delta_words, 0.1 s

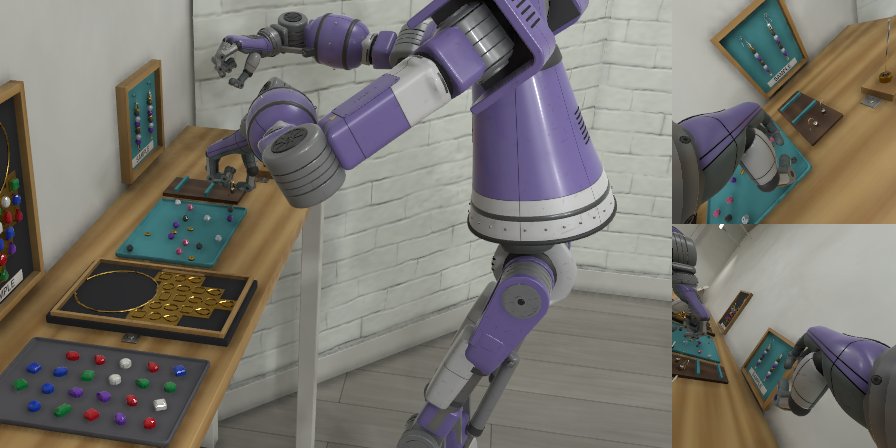R -211 573 1839, -47 74 -48, -53 -67 -52, 8, tips 17 31 106, 18 64 108, 6 43 74, -10 40 66. L -162 682 1524, -1 100 1, 91 1 -42, 8, tips 17 -31 106, 18 -64 108, 7 -43 74, -10 -40 66. Base. Camera 729, 2 44 90, 100 -4 0

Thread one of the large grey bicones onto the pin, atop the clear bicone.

R right 0 open 1t500499500i500500500m500500500r500500501 L left 6 down 9 near 4 tipaway 0 close 1t500500500i500501500m500500500r500500500 B500500500
